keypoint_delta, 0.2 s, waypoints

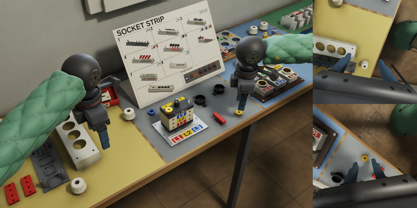R 257 685 753, 0 100 1, -11 1 -99, 40. L -191 590 539, 0 100 0, 55 0 -83, 80. Camera 747, -3 67 74, 100 5 0

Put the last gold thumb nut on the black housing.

R499525500 L500500500500500500500500500
